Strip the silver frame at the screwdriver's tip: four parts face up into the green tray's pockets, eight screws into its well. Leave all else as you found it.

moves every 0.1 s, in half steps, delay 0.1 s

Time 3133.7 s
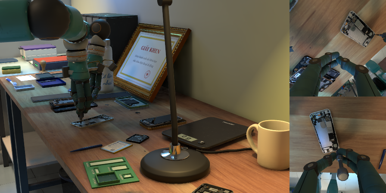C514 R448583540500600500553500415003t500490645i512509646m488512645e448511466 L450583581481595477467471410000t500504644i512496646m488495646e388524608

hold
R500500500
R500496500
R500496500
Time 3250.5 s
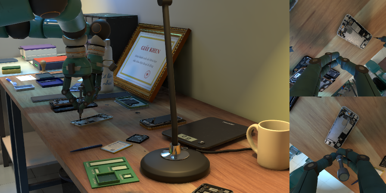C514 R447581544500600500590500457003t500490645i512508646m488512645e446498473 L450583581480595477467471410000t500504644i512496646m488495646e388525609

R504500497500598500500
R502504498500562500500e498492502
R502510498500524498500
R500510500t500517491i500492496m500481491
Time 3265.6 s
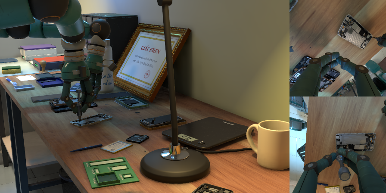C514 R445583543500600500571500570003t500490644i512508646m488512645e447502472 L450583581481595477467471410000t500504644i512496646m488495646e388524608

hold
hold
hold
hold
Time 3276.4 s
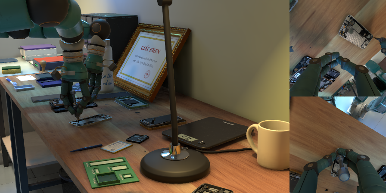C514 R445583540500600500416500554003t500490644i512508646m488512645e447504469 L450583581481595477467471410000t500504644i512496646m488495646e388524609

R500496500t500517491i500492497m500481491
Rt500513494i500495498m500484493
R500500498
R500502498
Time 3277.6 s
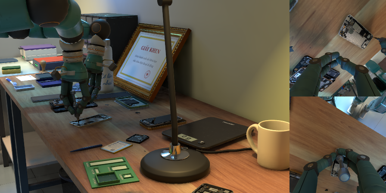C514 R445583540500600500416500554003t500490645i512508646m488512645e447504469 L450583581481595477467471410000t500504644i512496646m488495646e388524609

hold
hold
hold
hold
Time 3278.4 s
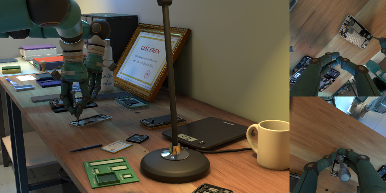C514 R445583540500600500416500554003t500490644i512508646m488512645e447504469 L450583581481595477467471410000t500504644i512496646m488495646e388524609

hold
hold
R500504498498476500500
R502504498498450500500
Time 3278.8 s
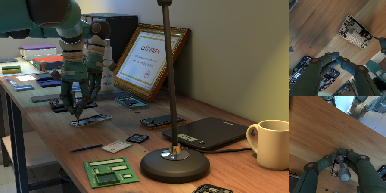C514 R445583540500600500415500552003t500490644i512508646m488512645e447504469 L450583581481595477467471410000t500504644i512496646m488495646e388524609

R502504500500430500500e500500500
R504504499500418500500
R504504499500414500500
R504504499498412500500
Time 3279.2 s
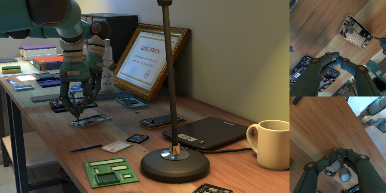C514 R445583540500600500400500502003t500490644i512508646m488512645e447505468 L450583581481595477467471410000t500504644i512496646m488495646e388524609

R504504499498412500500e500502502
R502504502500412500500
R502504502500414500500
R504504501498414500500e500504502
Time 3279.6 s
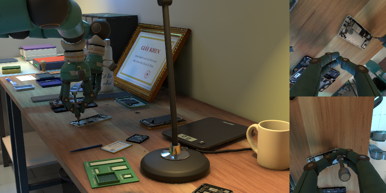C514 R446583541500600500418500443003t500490644i512508646m488512645e447506468 L450583581481595477467471410000t500504644i512496646m488495646e388524609

R502504502498412500500
R502504502500418500500
R502504500500448500500
hold
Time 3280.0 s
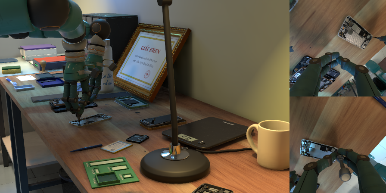C514 R447583541500600500459500409003t500490644i512508646m488512645e447506469 L450583581481595477467471410000t500504644i512496646m488495646e388524608

hold
Rt500517492i500491497m500480491
Rt500513494i500495498m500484493
R498496500
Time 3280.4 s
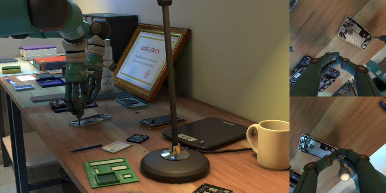C514 R447584541500600500467500406003t500490645i512508646m488512645e447507468 L450583581480595477467471410000t500504644i512496646m488495646e388524608

R498492500
R500492500
hold
R500500502
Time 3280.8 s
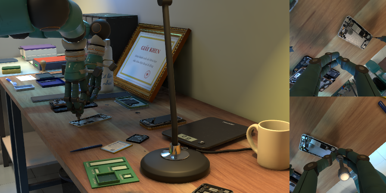C514 R447583541500600500467500406004t500489645i512509646m488512645e447506468 L450583581481595477467471410000t500504644i512496646m488495646e388524608

hold
R498502502
hold
R500504500
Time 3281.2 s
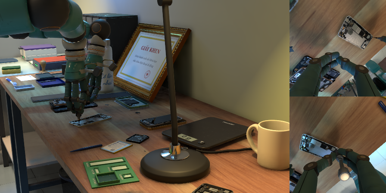C514 R447583541500600500467500406004t500489645i512509646m488512645e447506469 L450583581481595477467471410000t500504644i512496646m488495646e388524608

R500504500
R500504500
R500506500
Rt500515493i500493497m500483492
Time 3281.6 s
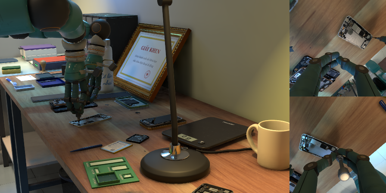C514 R447583541500600500467500406004t500490645i512509646m488512645e447507469 L450583581481595477467471410000t500504644i512496646m488495646e388524608

Rt500517492i500492497m500481492
Rt500519490i500490495m500480490
Rt500520490m500479490
R500504498
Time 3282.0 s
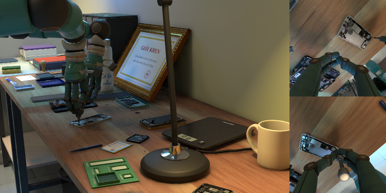C514 R447583541500600500467500406003t500490645i512508646m488512645e447507469 L450583581481595477467471410000t500504644i512496646m488495646e388524608

R500500498i500490496e500494498
R500496500e498488502
Rt500517491i500492497m500481491e499492504
R502496502t500513494i500495498m500484493
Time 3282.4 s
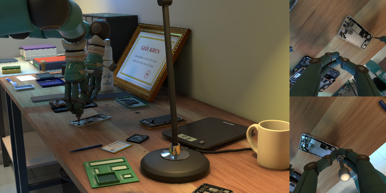C514 R446583541500600500467500406003t500490645i512508646m488512645e447505469 L450582581481595477467471410000t500504644i512496646m488495646e388524608

R502502500
hold
R500502500
R500504500
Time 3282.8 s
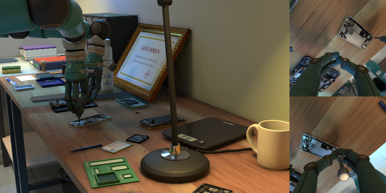C514 R447583541500600500467500406004t500489645i512509646m488512645e447505469 L450583581480595477467471410000t500504644i512496646m488495646e388524608

R500506500
hold
Rt500516492i500493497m500482492
Rt500518491i500491496m500481491
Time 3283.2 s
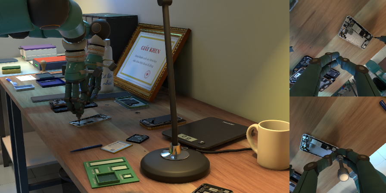C514 R447583541500600500467500406004t500490645i512508646m488512645e447506469 L450583581481595477467471410000t500504644i512496646m488495646e388524608

Rt500520490i500489496m500479490
hold
hold
R500500500
R500496500
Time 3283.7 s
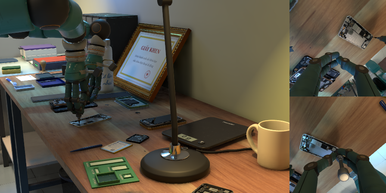C514 R447583541500600500467500406003t500490645i512508646m488512645e447506469 L450583581481595477467471410000t500504644i512496646m488495646e388524608

R500496498
Rt500515493i500494497m500483492
R498500498t500513494i500495498m500484493
R498502500
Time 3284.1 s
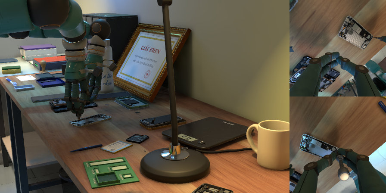C514 R447583541500600500467500406004t500490645i512508646m488512645e447505469 L450583581481595477467471410000t500504644i512496646m488495646e388524608

R500504500
R500504500
R500504500
R500506500
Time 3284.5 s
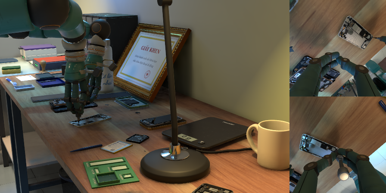C514 R447583541500600500467500406004t500489645i512508646m488512645e447506469 L450583581481595477467471410000t500504644i512496646m488495646e388524608

Rt500515493i500494497m500483493
Rt500517491i500492496m500482491
Rt500519490i500490496m500480491
Rt500520489i500489495m500479490
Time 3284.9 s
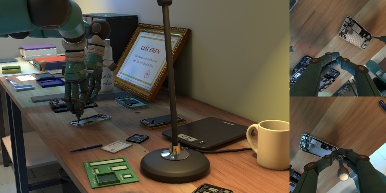C514 R447583541500600500467500406003t500490645i512508646m488512645e447506469 L450583581481595477467471410000t500504644i512496646m488495646e388524608

hold
hold
R500504500
R500502500
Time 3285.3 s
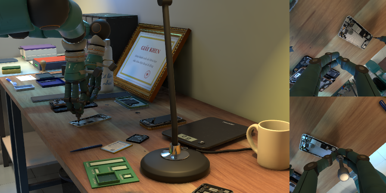C514 R447583541500600500467500406003t500490645i512508646m488512645e447506469 L450583581481595477467471410000t500504644i512496646m488495646e388524608

R500500500
R500498500
R500496500t500517491i500492496m500481491
R500492500t500513494i500495498m500484493
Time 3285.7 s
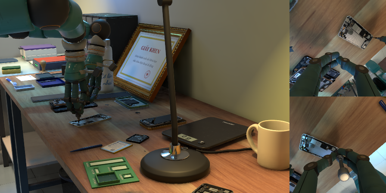C514 R446583541500600500467500406003t500490645i512508646m488512645e447506469 L450583581480595477467471410000t500504644i512496646m488495646e388524608

R500488500
R500486500500506500500
R500492498500536500500
R498498498500570500500
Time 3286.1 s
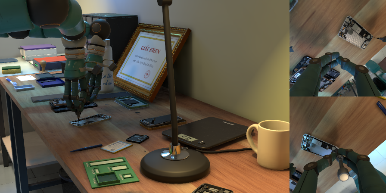C514 R447581541500600500463500407004t500489645i512509646m488512645e447504468 L450583581481595477467471410000t500504644i512496646m488495646e388524608

R497500496500588500500e500494498
R498500498500592500500t500515493i500494498m500483493
R496500499500592500500t500517492i500492497m500482492
R496498499500592500500t500519490i500490496m500480491e498490502
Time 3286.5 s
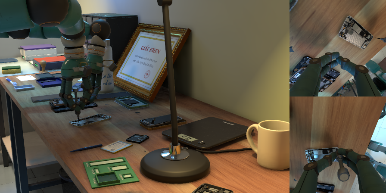C514 R446581541500600500415500448004t500490645i512509646m488512646e447504468 L450583581481595477467471410000t500504644i512496646m488495646e388524609

R496500499500592500500t500520489i500489495m500479490
R496500501502592500500
R496502501500592500500
R498500500500592500500e499492504
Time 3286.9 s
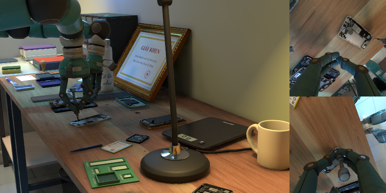C514 R445581540500600500401500513003t500490645i512508646m488512646e447503468 L450583581480595477467471410000t500504644i512496646m488495646e388524608

R496500503500592500500
R496498503502590500500
R498502502502590500500
R498500502500592500500e499492506
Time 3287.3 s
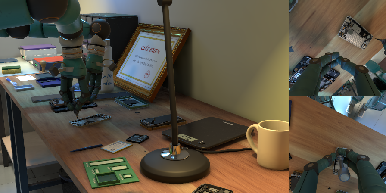C514 R444581541500600500425500566003t500490645i512508646m488512646e447502469 L450583581480595477467471410000t500504644i512496646m488495646e388524608

R499500504500592502500
R499498504500592500500
R501498504500592500500
R501500504500586500500e499494506
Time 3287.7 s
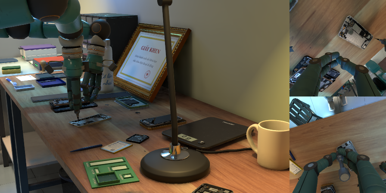C514 R444581542500600499491501600003t500490645i512508646m488512646e446501470 L450583581481595477467471410000t500504644i512496646m488495646e388524609

R500500502500554500500
R500500500500520500500
Rt500517491i500491496m500481491
Rt500513494i500495498m500484493
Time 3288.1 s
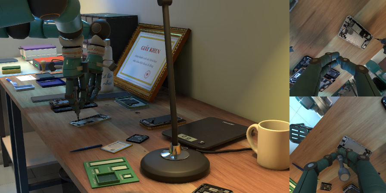C514 R444581542500600499524501597003t500490645i512508646m488512646e446500471 L450583581481595477467471410000t500504644i512496646m488495646e388524609

R500500500500506500500
R500500502500536500500
R501500504500570500500e499492504
R503500504502586500500
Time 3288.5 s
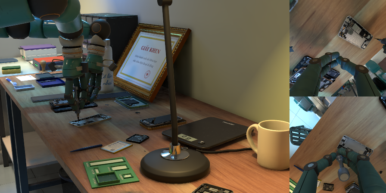C514 R444581542499600499541501591004t500490645i512509646m488512646e446500471 L450583581481595477467471410000t500504644i512496646m488495646e388524609

R503498504502590500500t500515492i500494497m500483492
R502500502500590500500t500517491i500492496m500481491
R502500502500590500500t500519490i500490496m500480490e497488509
R504500501500590500500t500520489i500489495m500479489
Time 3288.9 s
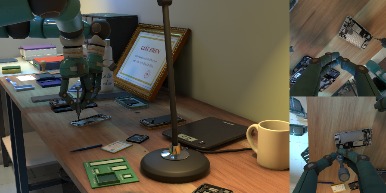C514 R445581543500600500584500554004t500490645i512509646m488512646e446499472 L450583581481595477467471410000t500504644i512496646m488495646e388524609

R504498501500590500500m500479490
R504502499500590500500
R504500499500590500500
R504498499500590500500e498490502
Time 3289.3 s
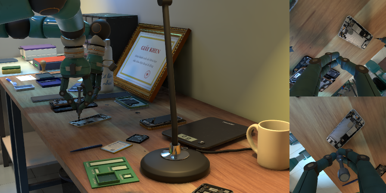C514 R446581543500600500598500483003t500490645i512508646m488512645e446498472 L450583581480595477467471410000t500504644i512496646m488495646e388524608

R504498499500590500500
R502500498500590500500
R502500498502586500500e500492500
R502506498500554500500
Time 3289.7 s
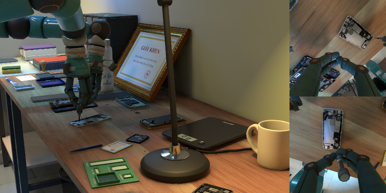C514 R446581543499600500573500431003t500490645i512508646m488512645e446497473 L450583581481595477467471410000t500504644i512496646m488495646e388524609

R502510500500520500500
R500514500t500517491i500492497m500481491
R500510500t500513494i500495498m500484493
R500506498
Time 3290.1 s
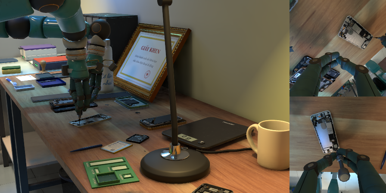C514 R447583542499600500554500416003t500490645i512508646m488512645e446497473 L450583581480595477467471410000t500504644i512496646m488495646e388524608

R500504500
R500504500
R500504500
Rt500516492i500493497m500482492
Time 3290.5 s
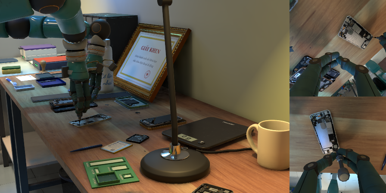C514 R447583542500600500554500416004t500490645i512509646m488512645e446497473 L450583581481595477467471410000t500504644i512496646m488495646e388524608

Rt500518491i500491497m500481491
Rt500520489i500489495m500479490
hold
hold
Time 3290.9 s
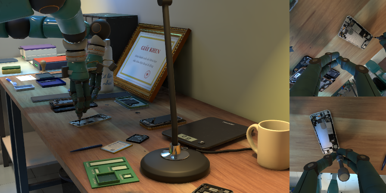C514 R447583542500600500554500416003t500490645i512508646m488512645e446497473 L450583581481595477467471410000t500504644i512496646m488495646e388524608

R500502500t500517491i500492497m500481491
hold
R500500500t500513494i500495498m500484493
R500494500t500515492i500493497m500482492
R500492500t500518491i500491496m500480491
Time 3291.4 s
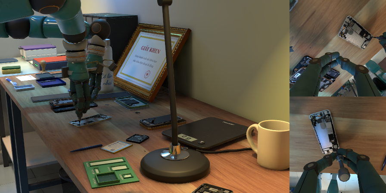C514 R447584542499600500554500416004t500490645i512508646m488512645e446497473 L450583581481595477467471410000t500504644i512496646m488495646e388524608

Rt500514494i500495498m500484493
hold
hold
R500502498t500514493
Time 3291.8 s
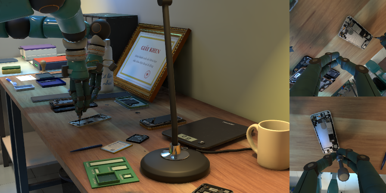C514 R447583542499600500554500416004t500489645i512508646m488512645e446497473 L450583581481595477467471410000t500504644i512496646m488495646e388524608

hold
R500504500
R500504500
R500504500
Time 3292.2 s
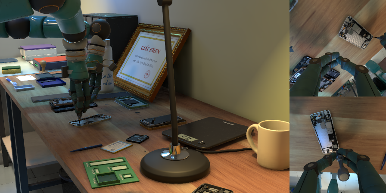C514 R447583542499600500554500416004t500489645i512508646m488512645e446497473 L450583581481595477467471410000t500504644i512496646m488495646e388524608

R500504500
hold
Rt500516492i500493497m500482492
Rt500518491i500491496m500481491
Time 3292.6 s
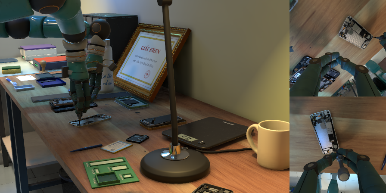C514 R447583542500600500554500416004t500490645i512509646m488512645e446497473 L450583581481595477467471410000t500504644i512496646m488495646e388524608

Rt500520489i500489495m500479490 Li500501500
hold
R500502500 Lt500499499i500501499
R498496500
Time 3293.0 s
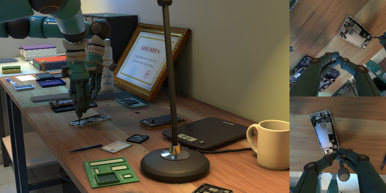C514 R447583542500600500554500416003t500490644i512508646m488512645e446497473 L450583581481595477467471410000t500504644i512496647m488495646e388524608

hold
R500496500t500517491i500492496m500481491
Rt500513494i500495498m500484493 Lt500499500
hold
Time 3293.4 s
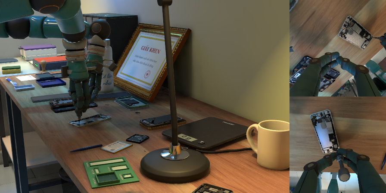C514 R446583542499600500554500416003t500490645i512508646m488512645e446497473 L450583581480595477467471410000t500504644i512496646m488495646e388524608

R500500500
R500502500
R500504500 Li500502500
R500506500
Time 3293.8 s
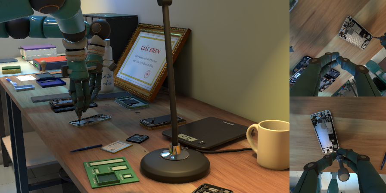C514 R446583542499600500554500416004t500490645i512509646m488512645e446497473 L450583581481595477467471410000t500504644i512496646m488495646e388524608

hold
R500504498 Li500502499
Rt500516492i500493497m500482492
R500504500t500518491i500491497m500481491
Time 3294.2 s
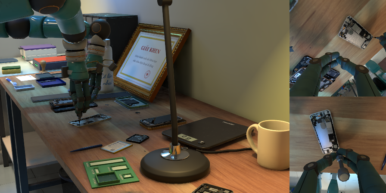C514 R446583542500600500554500416004t500490645i512509646m488512645e446497473 L450583581481595477467471410000t500505645i512496647m488495646e388524608

Rt500520489i500489495m500479490
hold
hold
Ri500490496 Lt500498500i500502499
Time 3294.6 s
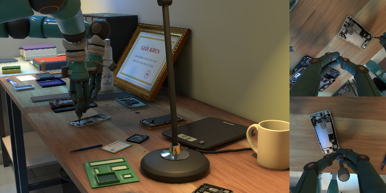C514 R447583542500600500554500416003t500490644i512508646m488512645e446497473 L450583581481595477467471410000t500505645i512496646m488495646e388524608

hold
hold
R498498498
R498494498 Lt500499499i500501499
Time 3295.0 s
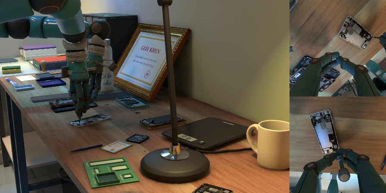C514 R446583542500600500554500416003t500490644i512508646m488512645e446497473 L450583581481595477467471410000t500504645i512496646m488495646e388524608

Rt500518490i500491496m500480490
Rt500513494i500495498m500484493 Li500502499
R500502500
R500504500 Lt500498500
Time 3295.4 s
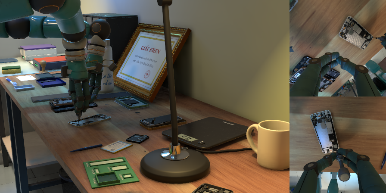C514 R446583542499600500554500416003t500490645i512508646m488512645e446497472 L450583581481595477467471410000t500504645i512496646m488495646e388524608

R500504500
R500504500 Lt500498499
R500504500
R500504500t500515493i500494498m500483493 Lt500499499
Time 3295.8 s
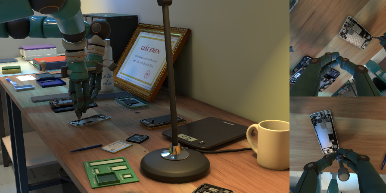C514 R446583542500600500554500416004t500489645i512508646m488512645e446497473 L450583581481595477467471410000t500504645i512496646m488495646e388524608

Rt500517491i500492496m500481491 Li500503499
Rt500519490i500490496m500480490
Rt500520489i500489495m500479490
hold
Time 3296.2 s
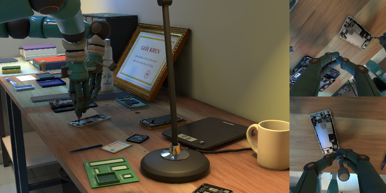C514 R446583542500600500554500416003t500490644i512508646m488512645e446497473 L450583581481595477467471410000t500504645i512496646m488495646e388524608

Ri500490496
hold
R500498500
R500494500
Rt500519490i500491496m500480490
